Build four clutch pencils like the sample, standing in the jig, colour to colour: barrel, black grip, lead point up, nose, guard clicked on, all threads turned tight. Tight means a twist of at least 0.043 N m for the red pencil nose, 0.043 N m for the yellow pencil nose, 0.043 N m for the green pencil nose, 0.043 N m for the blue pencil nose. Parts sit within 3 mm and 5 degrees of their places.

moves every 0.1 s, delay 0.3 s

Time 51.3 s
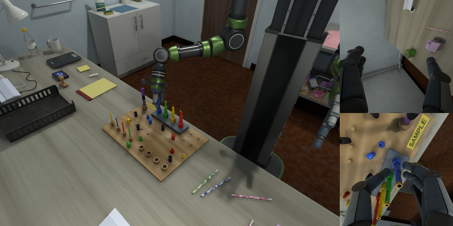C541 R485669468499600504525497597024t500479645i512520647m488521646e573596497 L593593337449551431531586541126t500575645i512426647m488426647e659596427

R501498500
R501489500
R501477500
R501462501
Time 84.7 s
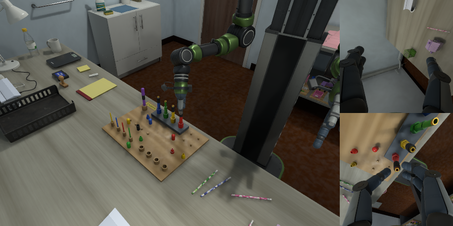C541 R512656440503600505507495600022t500480646i512519646m488519647e584595503 L593592337449551431531586541126t500575645i512426647m488426647e659596427

R441514501498493501500
R437517501498493501500
R437520502498493501500
R438523502498493501500
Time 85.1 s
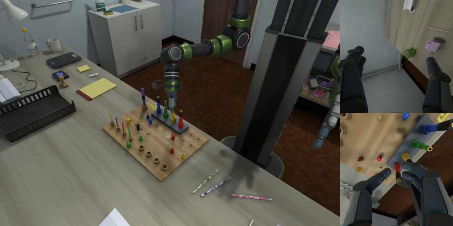C541 R500655440502600504502496600021t500480646i512519646m488519647e577596498 L593593337449551431531586541126t500575645i512426647m488426647e659596426

R440526502498493501500
R443530501498494501500
R449533501499495501500
R463532501499496501500
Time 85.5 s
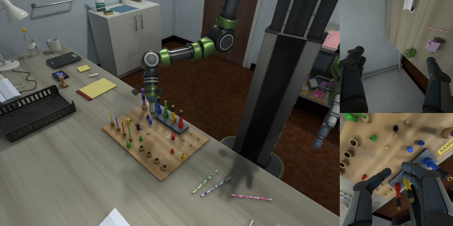C541 R478663440501600501494499600021t500481646i512518646m488519647e558594490 L593593337449551431531586541126t500575645i512426647m488426647e659596427

R479527502
R492517501
hold
hold
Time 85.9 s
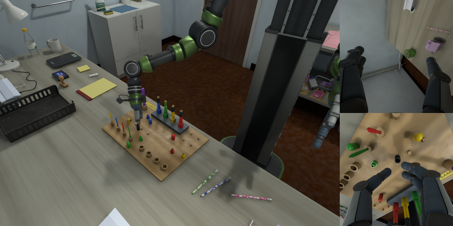C541 R461674440501600500488500599021t500481646i512518646m488519647e537587484 L592593337449551431531586541126t500575645i512426647m488426647e659596427

hold
hold
R501507501
R501515501
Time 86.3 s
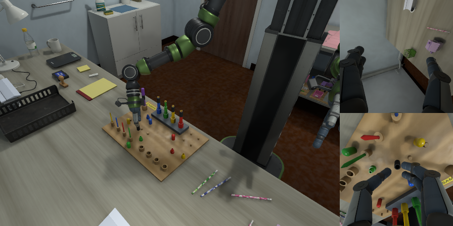C541 R460677440500600500488500599021t500481646i512518646m488519647e532585483 L593592337449551431531586541126t500575645i512426647m488426647e659596427

R501518501
R501516501
R501511500
R501506501
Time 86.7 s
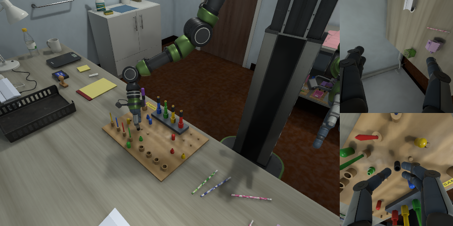C541 R460680441500600500488500599021t500481646i512518646m488519647e530584482 L593593337449551431531586541126t500575645i512426647m488426647e659596427

R502502500
hold
hold
Rt500505500i500496500m500494500
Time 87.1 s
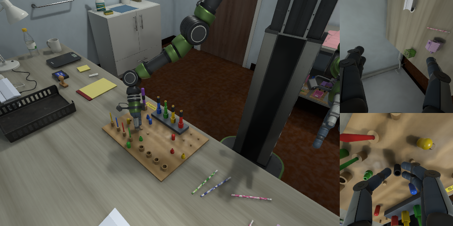C541 R460684441500600500488500599021t500481646i512518646m488519647e526581481 L593592337449551431531586541126t500575645i512426647m488426647e659596427

hold
Rt500505500i500495500m500494500
Rt500505500i500495500m500494499
Rt500505500i500495500m500494500
Rt500501500i500495500m500499500
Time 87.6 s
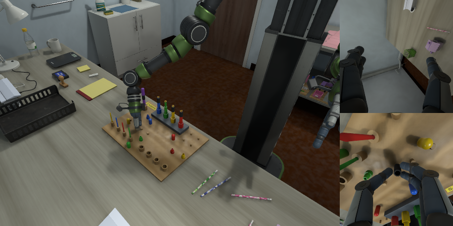C541 R460684441500600500488500599013t500485646i512515646m488514647e526581481 L593593337449551431531586541126t500575645i512426647m488426647e659596427

Rt500502499i500499500m500498499
Rt500505498i500498499m500496498
Rt500508497i500497498m500494497
Rt500506498m500496499
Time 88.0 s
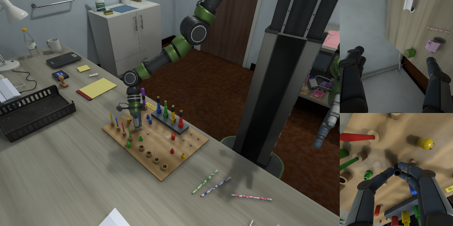C541 R460684441500600500488500599008t500487646i512511647m488512648e526581481 L593592337449551431531586541126t500575645i512426647m488426647e659596427

Rm500495498
R501497501
R501493501
R501489501
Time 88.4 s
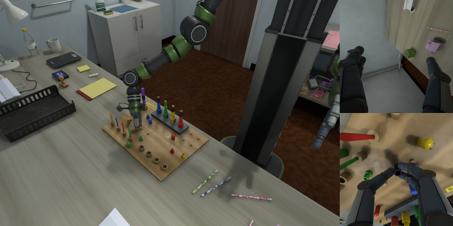C541 R460684441500600500488500599006t500488646i512512646m488511647e526581481 L593593337449551431531586541126t500575645i512426647m488426647e659596427

R501486500
R502486500
R501488500
hold
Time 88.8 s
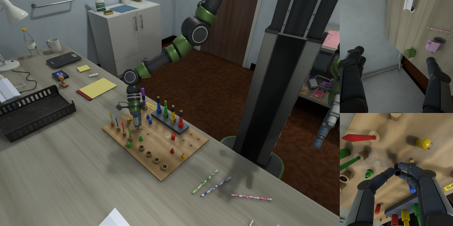C541 R460682441500600500488500599006t500488646i512512646m488511647e528582482 L593592337449551431531586541126t500575645i512426647m488426647e659596427

hold
hold
R502488501
R504474502
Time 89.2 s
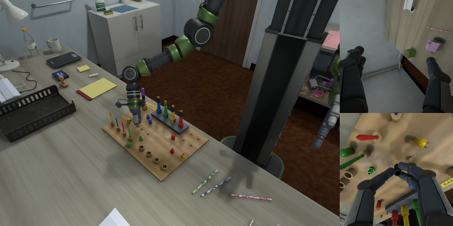C541 R460679441500600500488500599006t500488646i512512646m488511647e531584483 L593592337449551431531586541126t500575645i512426647m488426647e659596427

R510457505500501500500
R519447510500503500500
R530444515501505500500i500496499
R540448520501506501500t500506498
R548456524501507501500t500507497i500495498m500494498
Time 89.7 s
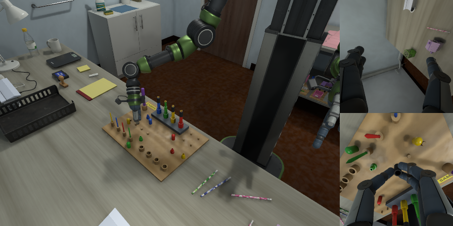C541 R461672441500600500488500599006t500488646i512512646m488511647e536587484 L592593337449551431531586541126t500575645i512426647m488426647e659596427

R554465527501507500500
R557476529502508500500
R557487528502508500500t500506498
R546499522502507500500
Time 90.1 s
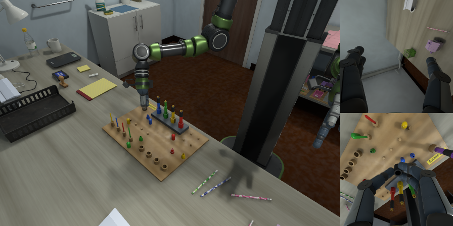C541 R472654447499600500494500600006t500488645i512512647m488511647e554593490 L593592337449551431531586541126t500575645i512426647m488426647e659596427

R532508516
R517509508
R507506504500501499500
hold
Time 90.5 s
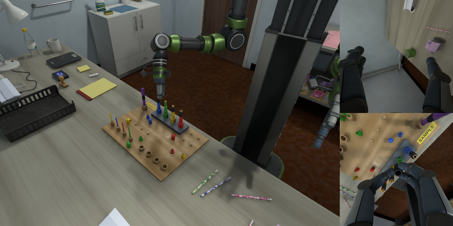C541 R491648456498600502503498600005t500489645i512512646m488511647e574596497 L593592337449551431531586541126t500575645i512426647m488426647e659596427

R501500501
hold
hold
hold
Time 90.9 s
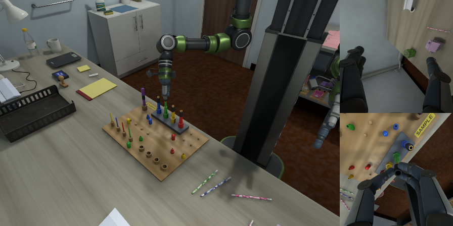C541 R494651458499600503505497600006t500488645i512512646m488511647e578596498 L593593337449551431531586541126t500575645i512426647m488426647e659596426

hold
R500501500501500500500
R500503500
R500504500
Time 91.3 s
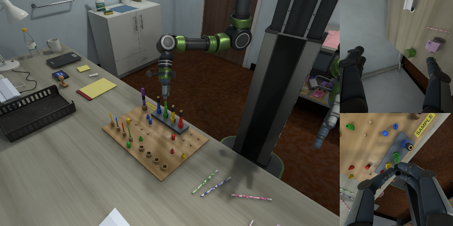C541 R495651458499600503505498600006t500488645i512512646m488511647e579596498 L593592337449551431531586541126t500575645i512426647m488426647e659596427

R501505501
R501506501
R501506501
R501506500
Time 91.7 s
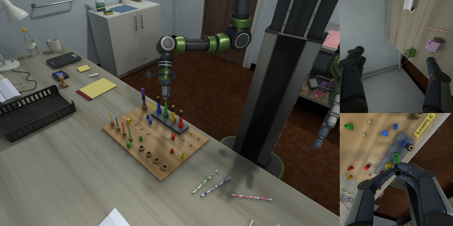C541 R494652458500600503505497600006t500488645i512512646m488511647e578596498 L593593337449551431531586541126t500575645i512426647m488426647e659596427

R501506500
R501507500
R500507501
R500506501
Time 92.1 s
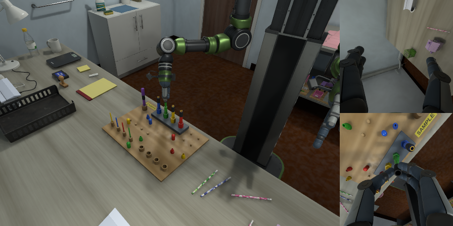C541 R495654458499600503505497600006t500488645i512512646m488511647e578596498 L593592337449551431531586541126t500575645i512426647m488426647e659596427

R500506501
R501506500
R501506500
R501506500
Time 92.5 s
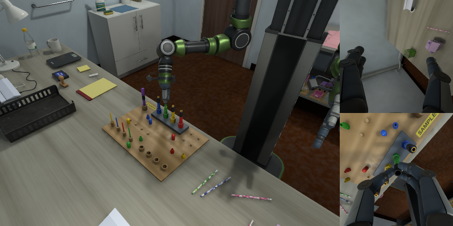C541 R494657458499600503505497600006t500488645i512512646m488511647e578596498 L593593337449551431531586541126t500575645i512426647m488426647e659596427

R501506501
R501506501
R501506501
R500506500
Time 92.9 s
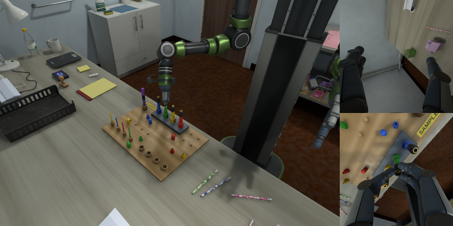C541 R494659458499600503505497600006t500488645i512512646m488511647e578596498 L593593337449551431531586541126t500575645i512426647m488426647e659596427

R500505500
hold
hold
hold
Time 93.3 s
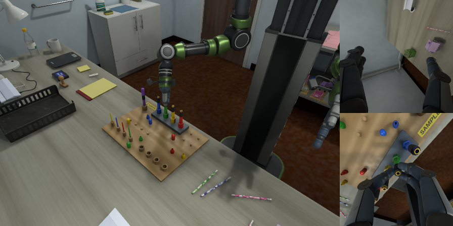C541 R494661458499600503505497600006t500488645i512512646m488511647e578596498 L593593337449551431531586541126t500575645i512426647m488426647e659596427

Rt500504498i500496498m500495498
R501500501500499500500t500501500i500499500m500498500
Rt500499500i500501500m500501500
Rt500498500i500502500m500502500
Rt500497500i500503500m500504500
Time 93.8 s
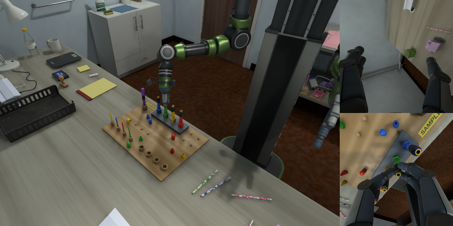C541 R494662458499600503505497600006t500488645i512512646m488511647e578596498 L593593337449551431531586541126t500575645i512426647m488426647e659596427

Rt500496500i500505500m500505500
Rt500493500i500507500m500508500
Ri500505500m500505500
hold
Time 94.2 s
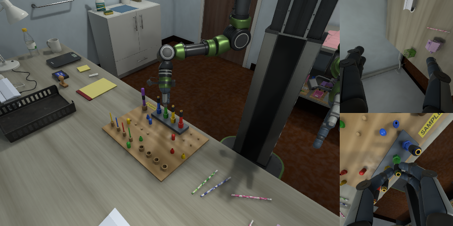C541 R494662458500600504504496600011t500485646i512514646m488513647e578596498 L593593337449551431531586541126t500575645i512426647m488426647e659596427

R501497500t500499500
R501489500
R501479500
R500473500
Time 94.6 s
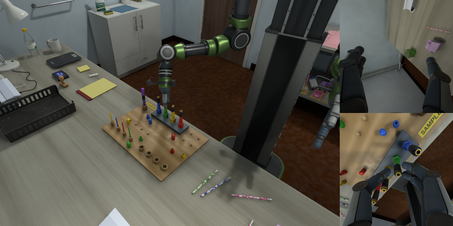C541 R494662458499600504504497600023t500479646i512520646m488519647e578596498 L593593337449551431531586541126t500575645i512426647m488426647e659596427

R497472497
R487477489
R476484479500499500500t500504500i500496500m500496500
R465492469499498500500t500503499i500498500m500497499
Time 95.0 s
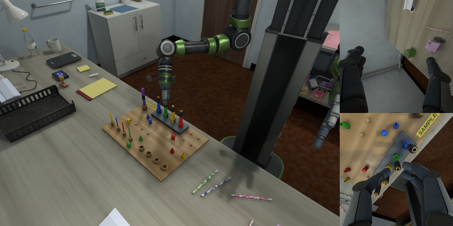C541 R494655458499600503504497600023t500479646i512520646m488519647e578596498 L593593337449551431531586541126t500575645i512426647m488426647e659596427

R458499463t500506498i500496499m500494498
R454503459498498500500t500501500i500499500m500499500
R453506458498498500500t500503499i500498499m500497499
R454509458498498500500t500499501i500499501m500501501
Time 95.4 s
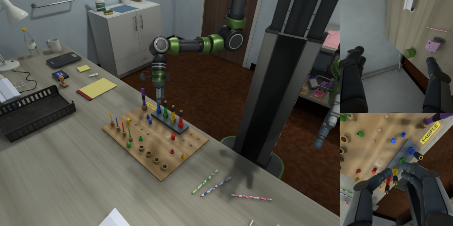C541 R486651450499600503503497600017t500482645i512518646m488516647e570596495 L593593337449551431531586541126t500575645i512426647m488426647e659596427

R454511459498498500500t500501500i500499500m500499500
R456515461t500499501m500501501
R459517464498498501500
R469518472
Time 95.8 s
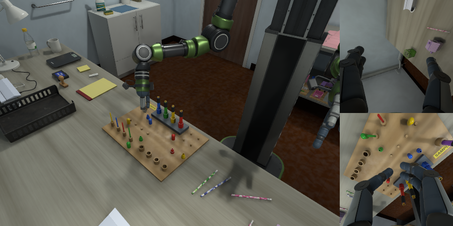C541 R470653436500600502501498600014t500484645i512516646m488515646e551593487 L593593337449551431531586541126t500575645i512426647m488426647e659596427

R480516481
R491511491
hold
hold
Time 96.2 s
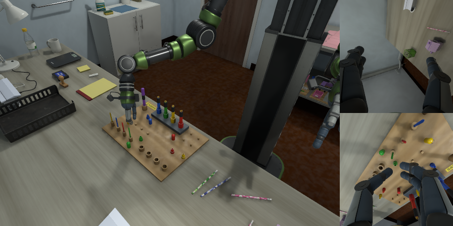C541 R456660424500600500499500600015t500483645i512515646m488515647e534585478 L592593337449551431531586541126t500575645i512426647m488426647e659596427

hold
hold
R501509500500499500500
R501518500
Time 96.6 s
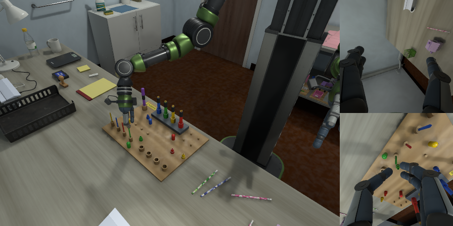C541 R455662422500600500499500600015t500483645i512515646m488515647e530582476 L593592337449551431531586541126t500575645i512426647m488426647e659596427

R501522501
R501519501
R501514501
R501508500
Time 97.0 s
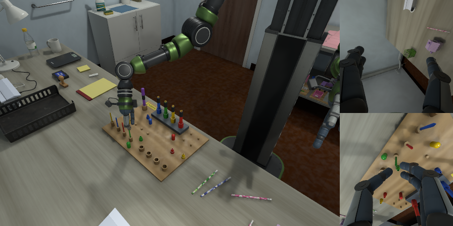C541 R455666422500600500498500600015t500483645i512515646m488515647e529581475 L593593337449551431531586541126t500575645i512426647m488426647e659596427

R501503500
hold
hold
Rt500504500i500497501m500495500
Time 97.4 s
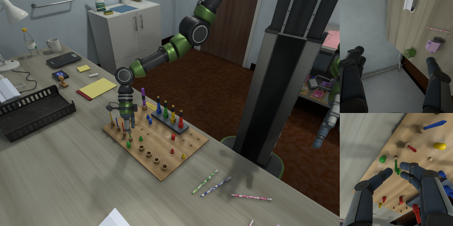C541 R455671422500600500498500600015t500483645i512515646m488515647e526579474 L593592337449551431531586541126t500575645i512426647m488426647e659596427

Rt500505500i500496501m500494500
Rt500505500i500496500m500494500
Rt500505500i500494500m500494500
Rt500505500i500494500m500494500
Rt500505500i500495500
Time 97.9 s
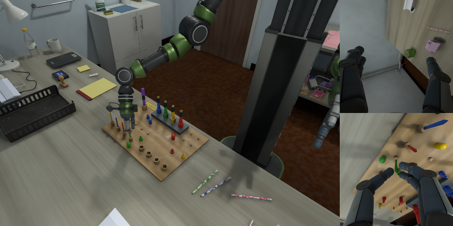C541 R455671422500600500498500600008t500487646i512513647m488511647e526579474 L593593337449551431531586541126t500575645i512426647m488426647e659596427

Rt500501499i500499499m500498499
R501496501t500503498i500497498m500497498
R501492501
R501485501t500503499i500496499
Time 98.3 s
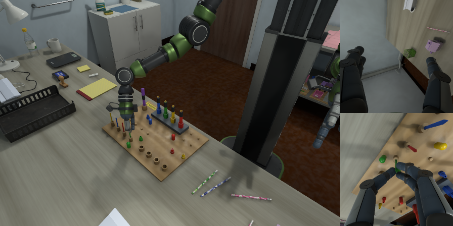C541 R455671422500600500498500600000t500492646i512508647m488505647e526579474 L593593337449551431531586541126t500575645i512426647m488426647e659596427

R501479500
R501475500m500499500
R501476500
R501483500
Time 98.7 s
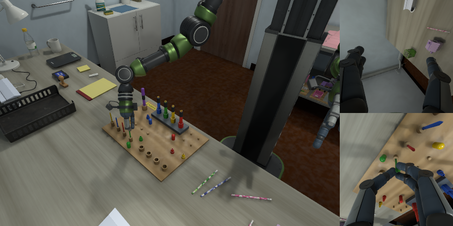C541 R455668422500600500498500600000t500492645i512508647m488504646e527580475 L593593337449551431531586541126t500575645i512426647m488426647e659596427

hold
R501497501500500499500
hold
R501499501
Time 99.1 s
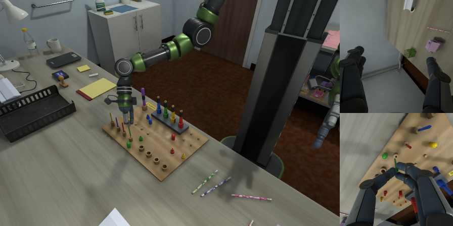C541 R455661422500600500498500600000t500492645i512508647m488504646e530582476 L593592337449551431531586541126t500575645i512426647m488426647e659596427

R502497501
R504489503
R509480507
R518470515501500501500
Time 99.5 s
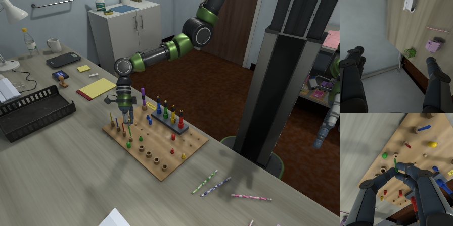C541 R455661422501600500498500600000t500492645i512508647m488504646e529582476 L593593337449551431531586541126t500575645i512426647m488426647e659596427

R529465524502500501500
R538464532502500502500
R543467537502500501500
R546471539503500501500
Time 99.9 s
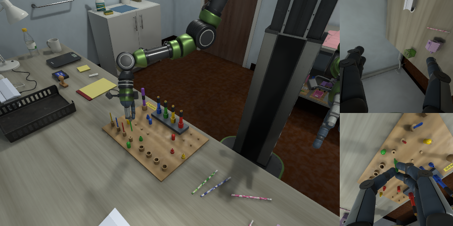C541 R458654425500600500498500600000t500492645i512508647m488504646e534585478 L592593337449551431531586541126t500575645i512426647m488426647e659596427

R547474540503501501500
R547478540503501501500
R548481541503500501500
R548485540503500501500
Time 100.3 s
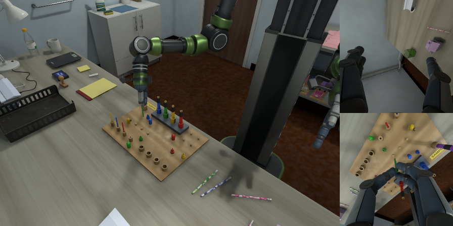C541 R472643438498600502498497600000t500492645i512508647m488504646e550592486 L593592337449551431531586541126t500575645i512426647m488426647e659596427

R545490539503500501500
R536498530
R525504521502500500500
R513505511
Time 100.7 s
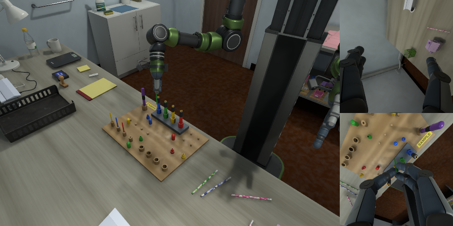C541 R488637451496600505498494600000t500492645i512508647m488504646e567595494 L593593337449551431531586541126t500575645i512426647m488426647e659596427

hold
R501501502
R501500501
hold
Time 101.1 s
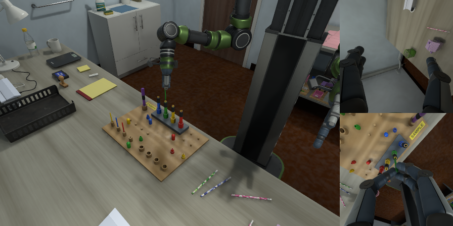C541 R496637458495600507498493600000t500492645i512508647m488504646e578596498 L593593337449551431531586541126t500575645i512426647m488426647e659596427

hold
R502502501500500501500
R501505501
R501505501
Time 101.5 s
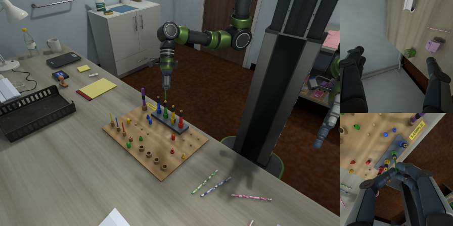C541 R496638459496600508498492600000t500492645i512508647m488504646e579596498 L593593337449551431531586541126t500575645i512426647m488426647e659596427

hold
hold
hold
R501500501
